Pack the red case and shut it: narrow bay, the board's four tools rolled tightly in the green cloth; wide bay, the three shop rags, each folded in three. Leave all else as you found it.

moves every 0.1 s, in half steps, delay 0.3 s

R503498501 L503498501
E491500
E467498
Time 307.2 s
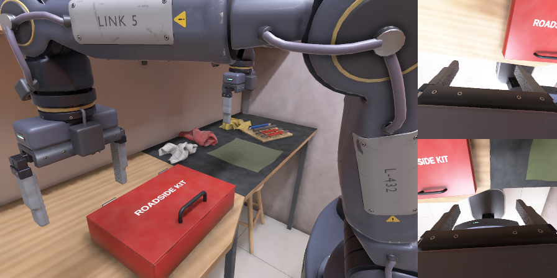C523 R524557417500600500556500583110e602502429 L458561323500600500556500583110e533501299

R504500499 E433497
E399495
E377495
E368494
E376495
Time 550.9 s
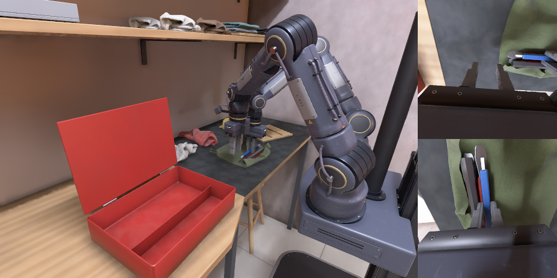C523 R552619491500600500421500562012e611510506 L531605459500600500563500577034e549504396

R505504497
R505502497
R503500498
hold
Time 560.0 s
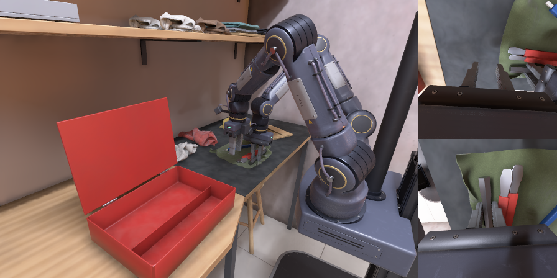C523 R556622479500600500419500559017e608509501 L531605459500600500563500577034e549504396

R505498497
R507496496
R505492497
R502488499
R502486499
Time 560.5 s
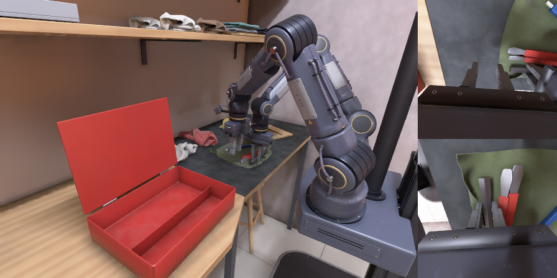C523 R557622478500600500419500559017e608509501 L531605459500600500563500577034e549504396

R502486499
R502486499
R502484499
R502484499
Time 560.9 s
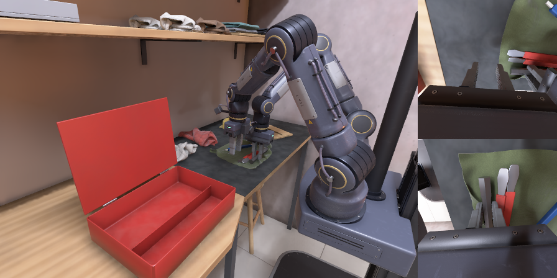C523 R557620478500600500419500559017e609508501 L531605459500600500563500577034e549504396

R502486499
R500492500
hold
hold
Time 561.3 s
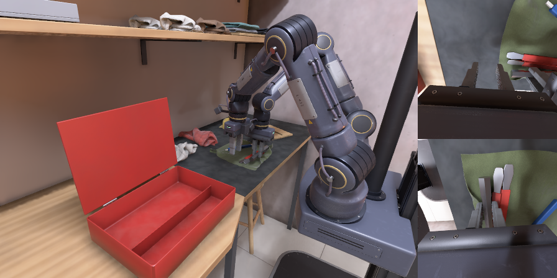C523 R557617478500600500419500559017e611507501 L531605459500600500563500577034e549504396

hold
hold
hold
hold
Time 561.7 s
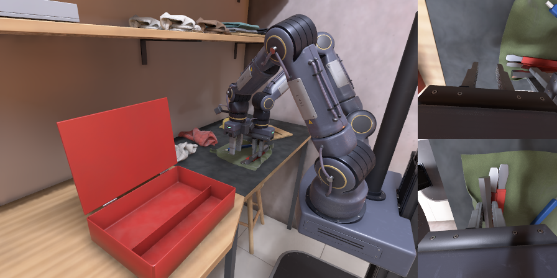C523 R557617478500600500419500559017e612507501 L531605459500600500563500577034e549504396

hold
R496498505500504500500
R489498512500508500500
R484500516500510500500
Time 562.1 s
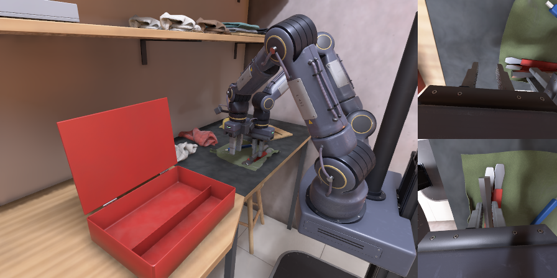C523 R557617478500600500419500559017e612507501 L531605459500600500563500577034e549504396

R484500516500510500500
R486500514501508502500
R487500513501508502500
R491504508
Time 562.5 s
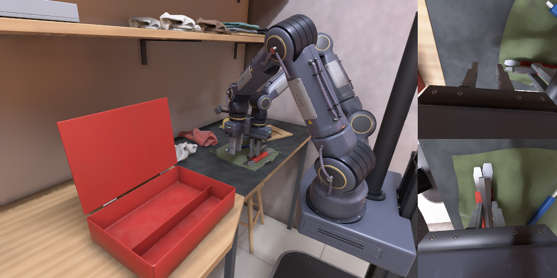C523 R554617481500600500422500563017e611508501 L531605459500600500563500577034e549504396

R497510502
hold
hold
hold
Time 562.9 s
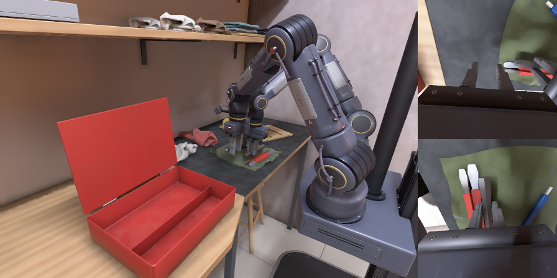C523 R551618483500600500425500566017e609509502 L531605459500600500563500577034e549504396

hold
hold
hold
hold
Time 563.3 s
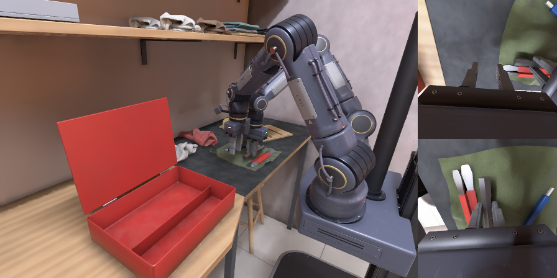C523 R551619483500600500425500566017e609509502 L531605459500600500563500577034e549504396

hold
hold
hold
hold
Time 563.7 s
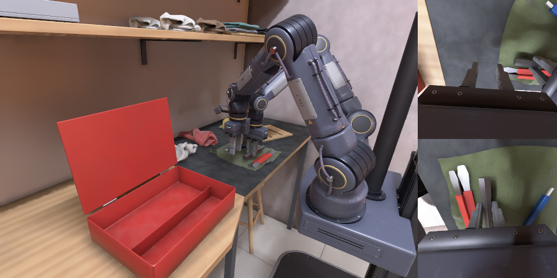C523 R551619483500600500425500566017e609509502 L531605459500600500563500577034e549504396

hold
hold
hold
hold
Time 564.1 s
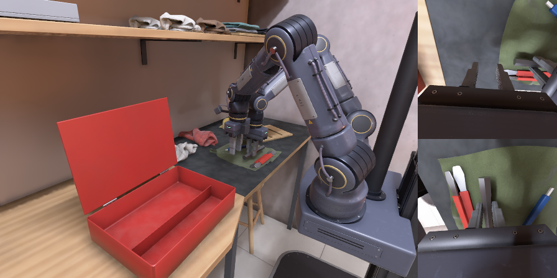C523 R551619483500600500425500566017e609509502 L531605459500600500563500577034e549504396

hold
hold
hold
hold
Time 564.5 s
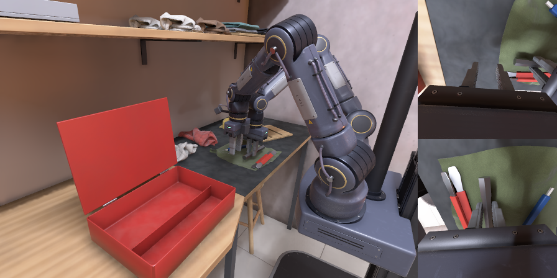C523 R551619483500600500425500566017e609509502 L531605459500600500563500577034e549504396

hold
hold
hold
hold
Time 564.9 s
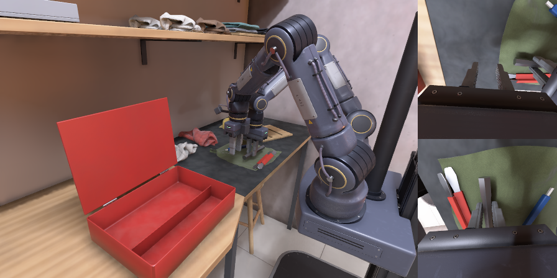C523 R551619483500600500425500566017e609509502 L531605459500600500563500577034e549504396

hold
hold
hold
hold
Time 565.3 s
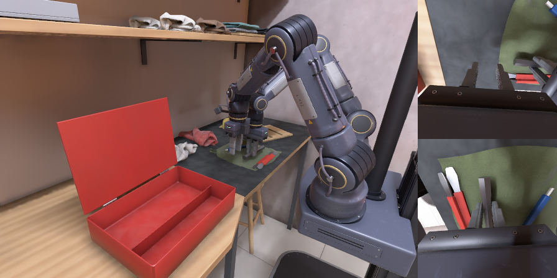C523 R551619483500600500425500566017e609509502 L531605459500600500563500577034e549504396

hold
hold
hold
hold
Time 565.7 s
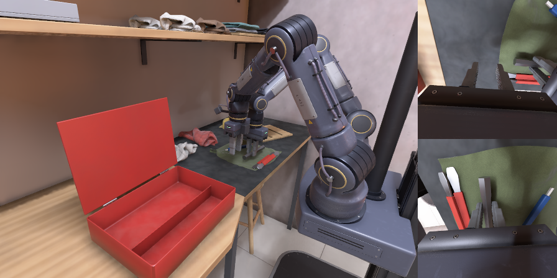C523 R551619483500600500425500566017e609509502 L531605459500600500563500577034e549504396

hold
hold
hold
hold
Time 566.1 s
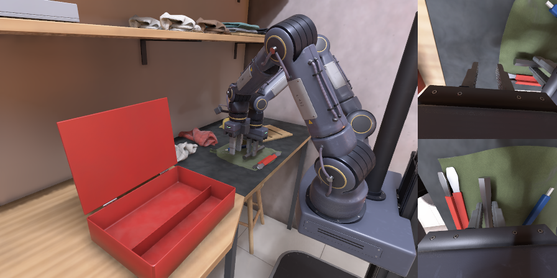C523 R551619483500600500425500566017e609509502 L531605459500600500563500577034e549504396

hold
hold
R507504500
R514508500500498500500
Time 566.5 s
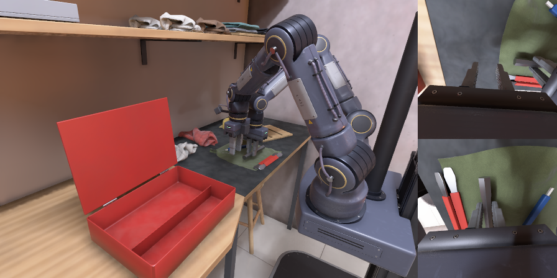C523 R551619483500600500425500566017e609509502 L531605459500600500563500577034e549504396

R517508500500496500500
R516508502
R510508501
R504506499
R502506499
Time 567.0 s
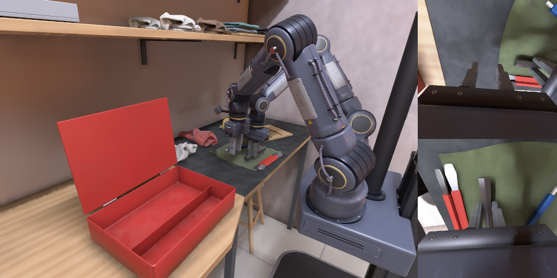C523 R553620483500600500424500566017e609509502 L531605459500600500563500577034e549504396

R502504499
R502502499
R502500499500500500509
hold
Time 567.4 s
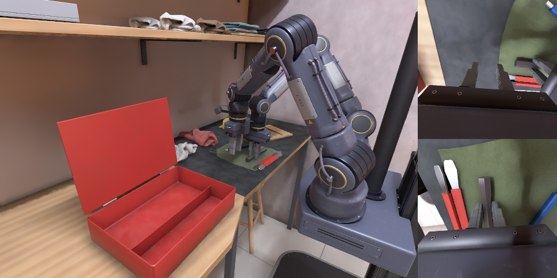C523 R555622483500600500424500565017e609510502 L531605459500600500563500577034e549504396

R502498499500500500510
R502498499500500500507
hold
hold
